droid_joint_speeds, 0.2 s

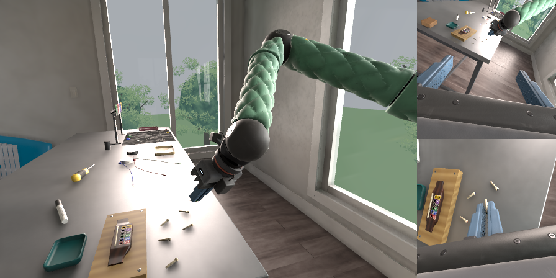R joints -44 128 30 119 64 -74 -40, 739 -456 79, 39 -51 -77, -91 -35 -23, 6. L joints 39 33 -15 119 -80 71 -19, 698 115 232, 13 -96 -23, -98 -17 14, 110. Torso joints 559. Camera 883 17 340, -35 -91 -22, -93 36 -2

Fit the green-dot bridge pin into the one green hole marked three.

[-0.07, -0.04, 0.20, -0.26, 0.39, 0.13, 0.25, 0.95, 0.00, 0.00, 0.00, 0.00, 0.00, 0.00, 0.00, 0.00, 0.000]
